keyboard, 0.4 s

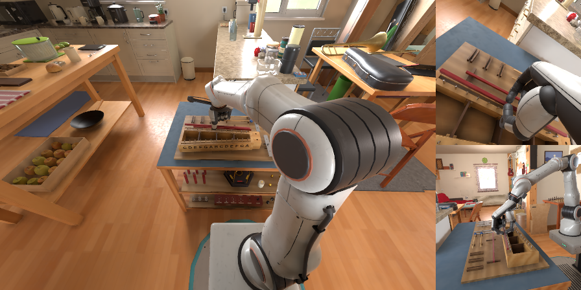R -15 524 607, -7 99 -8, 15 9 98, 0, tips 25 54 154, 26 78 156, 9 63 93, -14 60 83, -31 59 75. Base. Head 0 48. Camera 1349, 0 74 67, 100 0 0

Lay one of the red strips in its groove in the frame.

> f7 s1 i3 q1 l1
